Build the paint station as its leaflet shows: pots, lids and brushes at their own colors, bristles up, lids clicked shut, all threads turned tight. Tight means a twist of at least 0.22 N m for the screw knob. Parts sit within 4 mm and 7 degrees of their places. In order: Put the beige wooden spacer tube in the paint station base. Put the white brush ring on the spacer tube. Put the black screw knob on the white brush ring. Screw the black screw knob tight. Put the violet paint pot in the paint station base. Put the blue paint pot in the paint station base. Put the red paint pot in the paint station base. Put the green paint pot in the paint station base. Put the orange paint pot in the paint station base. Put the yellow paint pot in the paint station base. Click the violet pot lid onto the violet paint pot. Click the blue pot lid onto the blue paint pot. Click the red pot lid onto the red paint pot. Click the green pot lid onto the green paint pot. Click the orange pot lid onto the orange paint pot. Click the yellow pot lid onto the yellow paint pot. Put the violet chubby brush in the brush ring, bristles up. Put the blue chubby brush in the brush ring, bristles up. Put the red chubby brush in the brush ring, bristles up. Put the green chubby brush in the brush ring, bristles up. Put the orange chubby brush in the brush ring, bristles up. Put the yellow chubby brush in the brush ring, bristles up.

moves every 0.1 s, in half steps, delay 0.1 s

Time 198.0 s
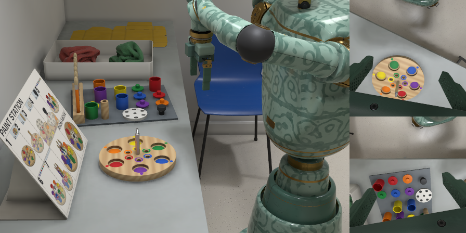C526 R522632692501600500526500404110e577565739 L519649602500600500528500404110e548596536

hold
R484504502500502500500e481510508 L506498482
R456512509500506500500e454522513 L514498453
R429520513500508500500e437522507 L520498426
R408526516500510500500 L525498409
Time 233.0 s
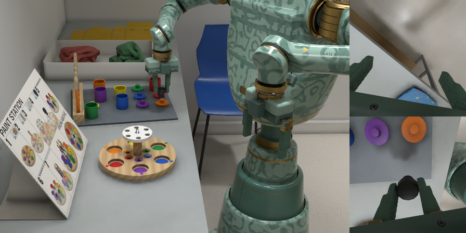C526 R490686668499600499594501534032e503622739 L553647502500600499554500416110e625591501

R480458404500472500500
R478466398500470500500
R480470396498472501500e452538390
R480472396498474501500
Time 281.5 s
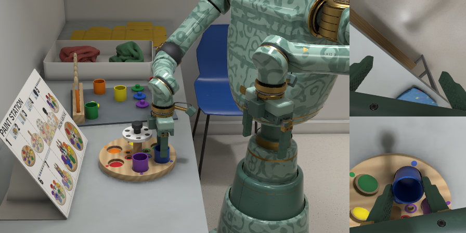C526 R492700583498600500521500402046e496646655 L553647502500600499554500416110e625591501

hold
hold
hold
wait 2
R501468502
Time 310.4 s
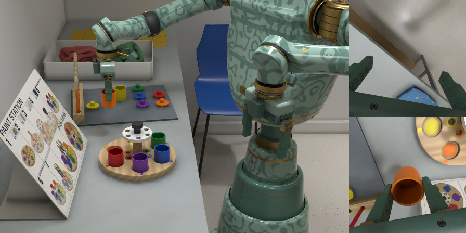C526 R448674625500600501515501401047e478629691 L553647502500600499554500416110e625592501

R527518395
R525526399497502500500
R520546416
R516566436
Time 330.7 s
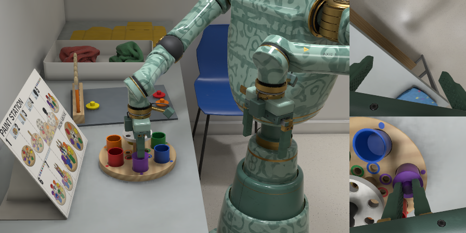C526 R476695570499600500519501402016e496635639 L553647503500600499554500416110e625592501

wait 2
R501506502
R500498503
R501490502
R501484502
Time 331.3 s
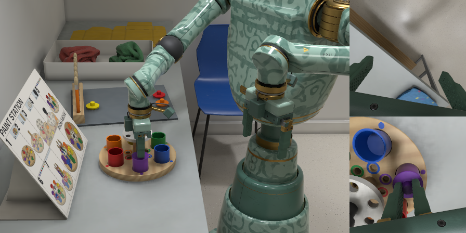C526 R476695570500600500519501402016e496636639 L553647502500600499554500416110e625592501

R501486502
hold
hold
hold
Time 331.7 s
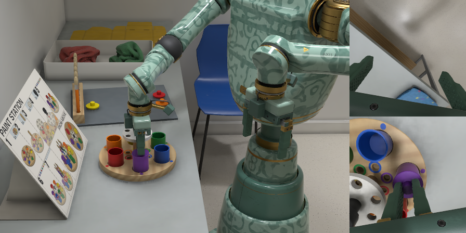C526 R476693570500600501518501402016e495635639 L553647502500600499554500416110e625592501

hold
R500508500
R500516500501500502513
R501514502
R501504502500500500500
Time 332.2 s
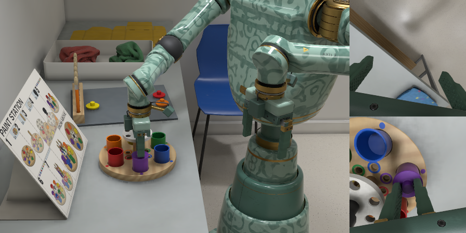C526 R476694570500600501518501402029e496635639 L553647502500600499554500416110e625592501

hold
hold
hold
R500470500
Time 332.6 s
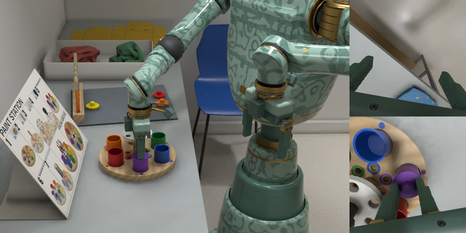C526 R476695570500600501518501402029e496636639 L553647502500600499554500416110e625592501

R501436502
R501408502
R499396506
R498402530
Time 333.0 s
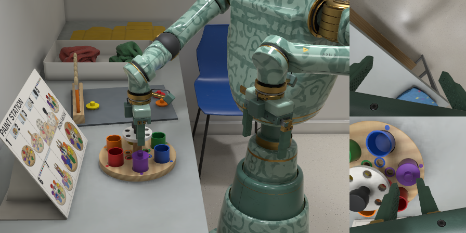C526 R476681570499600501518501402029e494633640 L553647502500600499554500416110e625592501

R496422559500500500503
R495458591
R493488607502498499500
R492508616502498499500
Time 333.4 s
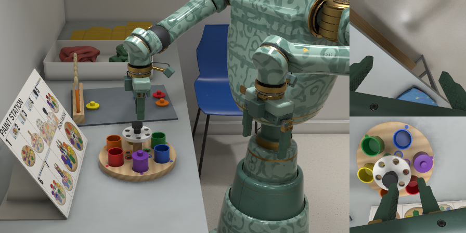C526 R475668584499600500518500402032e485631650 L553647502500600500554500416110e625592501

R493516615
R493518615e489516613
R493518615502498499503e501516611
R493520615e508512611
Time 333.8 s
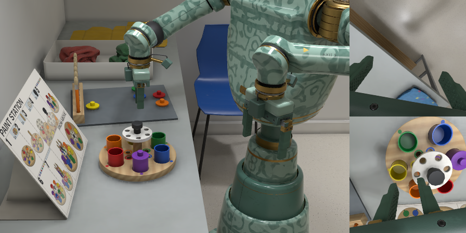C526 R474671607499600500519500402032e480634674 L553647502500600500554500416110e625592501

R493520615e515506610
R493520615e521502611
R493518615e528496610
R493518615e535488610
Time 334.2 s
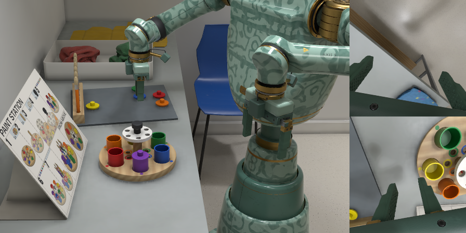C526 R472675630499600499520500402035e484636697 L553647502500600500554500416110e625592501

R493518615502498499500e541480607
R493518615e544470605
R495518613e546458601
R494520612
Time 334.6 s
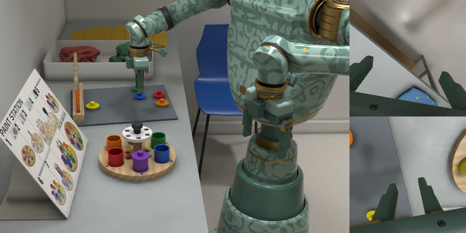C526 R471679654500600500521500402035e492632720 L553647502500600500554500416110e625592501

R494520612
R495520613
R494520612e514352563
R495522603500498500500
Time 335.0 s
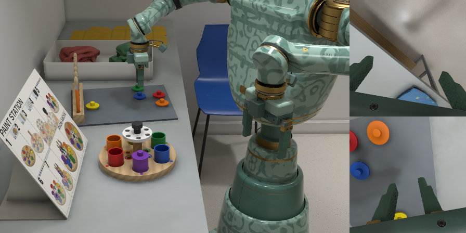C526 R470683678500600500521500402035e501616739 L553647502500600499554500416110e625592501

R494522596500496500500e471320489
R491528596
R491538599
R495552575
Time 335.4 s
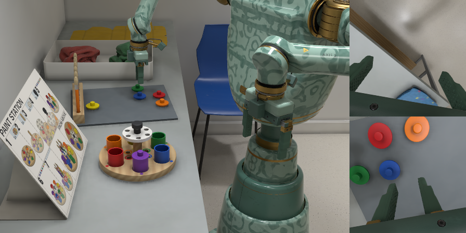C526 R468689699500600500523500403035e497583740 L553647502500600500554500416110e625592501

R499558541
R502544516
hold
hold
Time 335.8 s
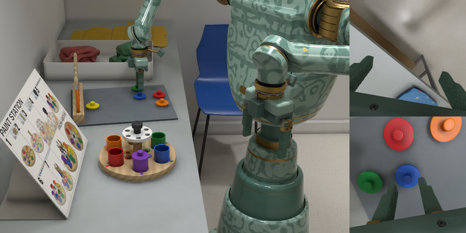C526 R468699707500600500523500403035e498587742 L553647502500600499554500416110e625592501

hold
R498516501
R498532501
R501540502
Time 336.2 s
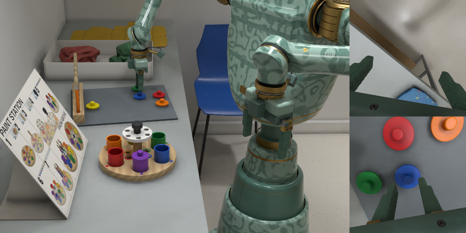C526 R468701707500600500523500403035e499589742 L553647502500600499554500416110e625592501

R500536500
R500524500
hold
hold
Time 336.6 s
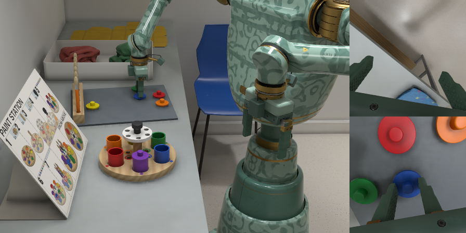C526 R468707707500600500523500403035e501599744 L553647502500600499554500416110e625592501

R500498500501500502473
hold
hold
hold
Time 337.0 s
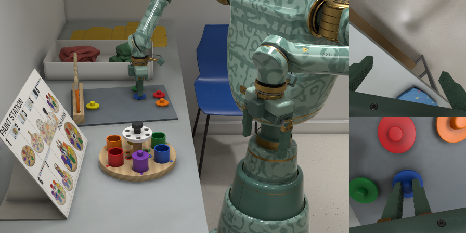C526 R468707707499600500523501403016e501599744 L553647502500600499554500416110e625592501

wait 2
R502470499
R502440493
R505420468
R510418439499500498500
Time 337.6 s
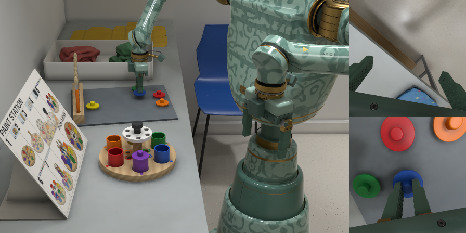C526 R468701707499600501523501403016e499591743 L553647503500600499554500416110e625592501

R514428415
R516444401
R516456398e521630514
R515464396e523670500
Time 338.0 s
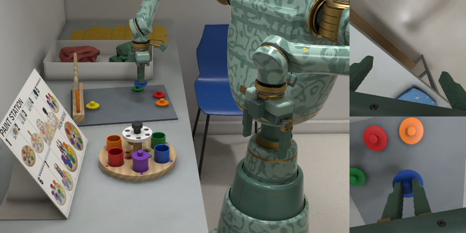C526 R470687690500600500523500403016e498589742 L553647502500600499554500416110e625592501

R516470391
R517472382
R518478381500498500500
R520482383
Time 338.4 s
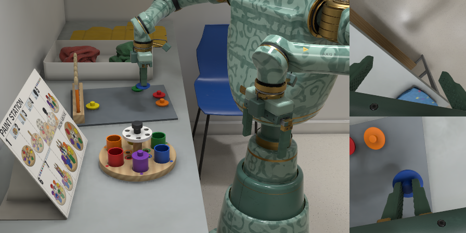C526 R474680668500600500522500402016e499620736 L553647503500600499554500416110e625592501

R521488384498498501500e457564394
R522494386e462552390
R522496386e466540389
R523496387e471528388
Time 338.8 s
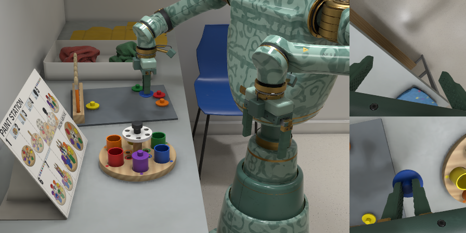C526 R478678644499600500524500403016e490634714 L553647502500600499554500416110e625592501

R525496386e475520387
R528494387499498498500e482512387
R529494388e491506388
R529494388e499504389
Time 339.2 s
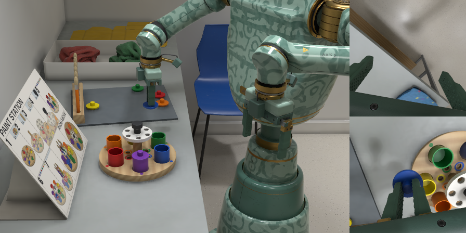C526 R483677620500600501524501403016e484639690 L553647502500600499554500416110e625592501

R529494388e507504390
R530498390e519502391
R528514394e533510400
R526532403497498500500e545520411
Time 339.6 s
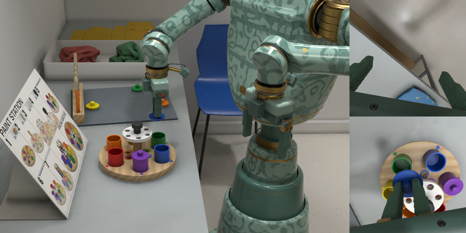C526 R489676597500600501524501403016e485639666 L553647502500600499554500416110e625592501

R517552441e547532450
R507562477e540536486
R500544500e524526504
hold
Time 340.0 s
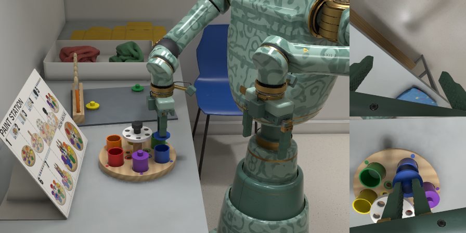C526 R492685583500600501525501403016e494643653 L553647502500600499554500416110e625592501

R500504503
hold
R501504502
R501514502501500502500
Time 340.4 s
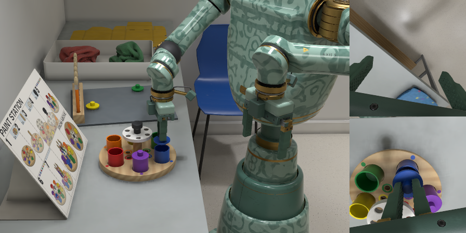C526 R492688583500600500525500403016e495645654 L553647502500600499554500416110e625592501

R501526502
R501528502501500502500
R500520500
R498516501
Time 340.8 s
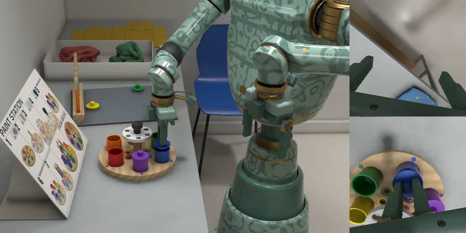C526 R492692583499600501525501403016e496646654 L553647502500600499554500416110e625592501

R500514500
R501514502
R501518502
hold
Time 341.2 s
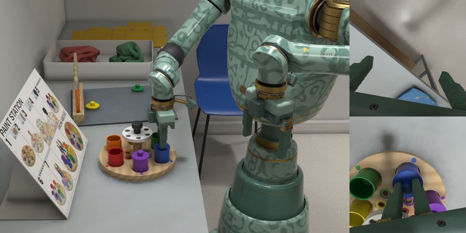C526 R492694583498600501525501403016e497647654 L553647502500600499554500416110e625592501

hold
R501516502502502499500
hold
hold
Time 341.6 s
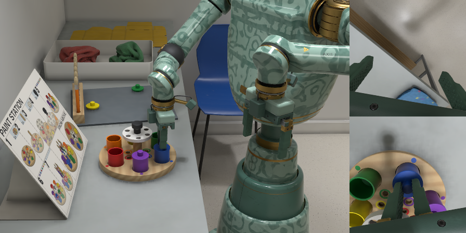C526 R492695583498600501525501403016e497647654 L553647503500600499554500416110e625592501

R500508503
R500500503
R501492502
R501486502
R501486502
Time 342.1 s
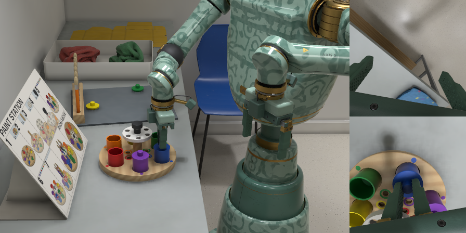C526 R492694583499600501525501403016e497647654 L553647502500600500554500416110e625592501

hold
hold
hold
hold
R500508500
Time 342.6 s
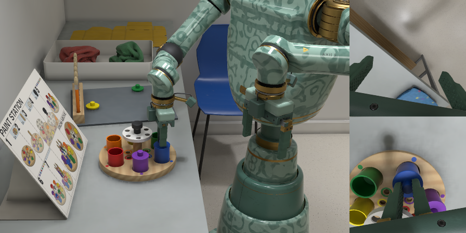C526 R492693583499600501525502403016e496646654 L553647502500600499554500416110e625592501

R500516500500500500513
R501514502
hold
hold
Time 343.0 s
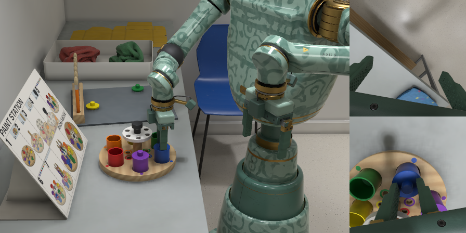C526 R492695583499600501525502403029e497647654 L553647502500600499554500416110e625592501

hold
hold
R500470500
R500438503
R491416515
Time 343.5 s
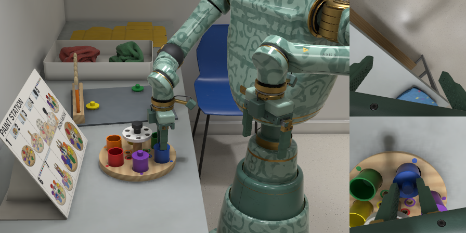C526 R492693583499600501525502403029e497647654 L553647502500600499554500416110e625592501

R482414535
R468438563500504500500e454472554
R457468587500510500503e462486581
R450492601499512498500e473498598
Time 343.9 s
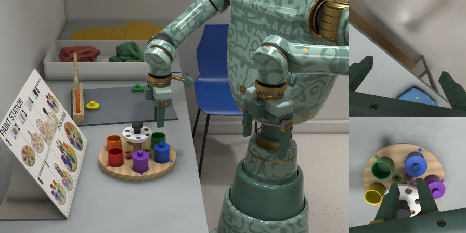C526 R488677590498600501524501403029e488640660 L553647502500600500554500416110e625592501

R448502602499512498500e485500601
R452510604502512499500e495502601
R456512606502512499500e502500600
R463512608502510499500e509498602
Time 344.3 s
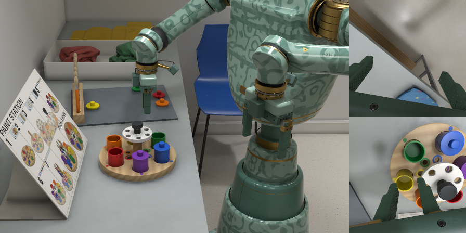C526 R478677611499600500515500401032e484640680 L553647502500600499554500416110e625592501

R467512610500510500503e516494604
R475512611500512500500e523490604
R481514612500512500500e528484603
R488512611503512500500e532476602
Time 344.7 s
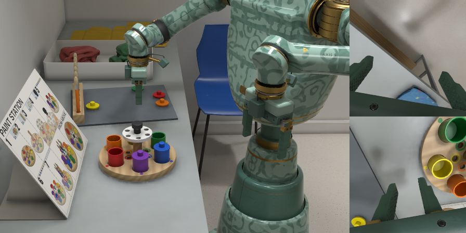C526 R471680633499600499507499400035e488639703 L553647502500600500554500416110e625592501

R495512613503512500500e539468602
R503512614502512499500
R511514614500512500500
R518514610500512500500
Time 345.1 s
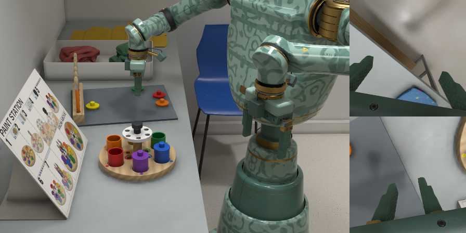C526 R470682657499600500498500400035e496632724 L553647502500600500554500416110e625592501

R524512608502510499500
R525510597502510499500e509352564
R527510580502508499500e476306524
R530512573500506500500e459302484
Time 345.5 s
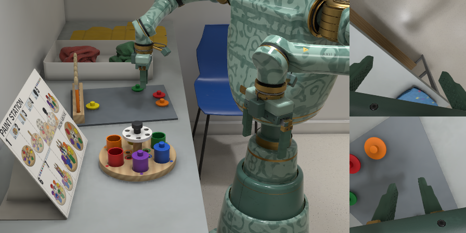C526 R474685679499600500490500400035e502609743 L553647503500600499554500416110e625592501

R534512585500510500500e474336467
R541516597499512498500
R543526603499512498500
R538538590499510498500
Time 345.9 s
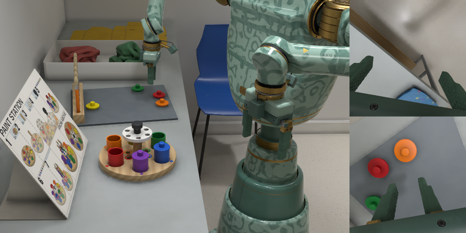C526 R481688697499600501484500401035e497576739 L553647502500600500554500416110e625592501

R526552559
R514552527
R505532509
hold
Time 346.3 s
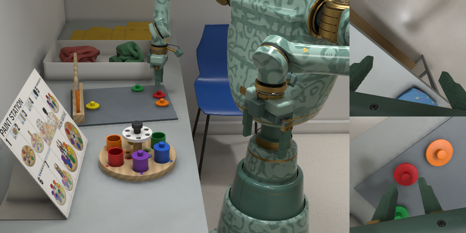C526 R487697710500600500480500402035e499577740 L553647502500600499554500416110e625592501

hold
hold
R500500500
R500504500
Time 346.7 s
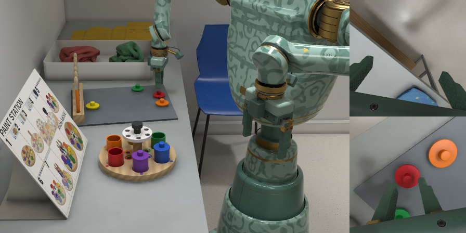C526 R487698710500600500480500402035e499579741 L553647502500600499554500416110e625592501

R501518502
R500532503
R498540501
R500534500
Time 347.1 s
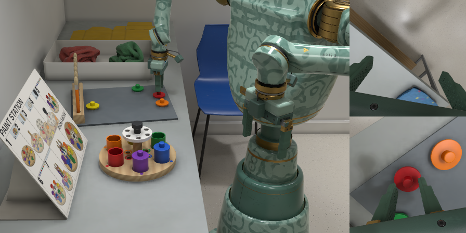C526 R487703711500600500480500402035e499583742 L553647502500600499554500416110e625592501

R500520500
hold
hold
R501498502501500502473
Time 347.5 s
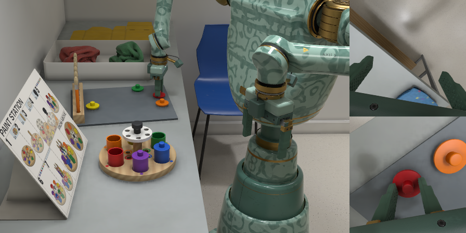C526 R487707711500600500480500402035e500588743 L553647502500600499554500416110e625592501

hold
hold
R502500499
hold
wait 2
